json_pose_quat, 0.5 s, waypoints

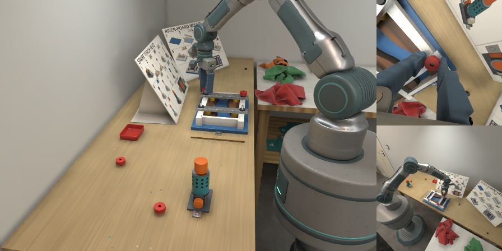R 454 -464 79, 0 1 -100, 55 -83 0, 30. Base. Camera 355 831 598, 12 -87 -48, -99 -13 0
{"arm": {"position": [0.454, -0.464, 0.079], "rotation": [0.003, -0.957, -0.289, -0.003], "gripper": 0.030}, "base": [0.000, 0.000, 0.000]}

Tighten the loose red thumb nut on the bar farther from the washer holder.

{"arm": {"position": [0.437, -0.464, 0.078], "rotation": [-0.001, -0.961, 0.278, 0.001], "gripper": 0.040}}
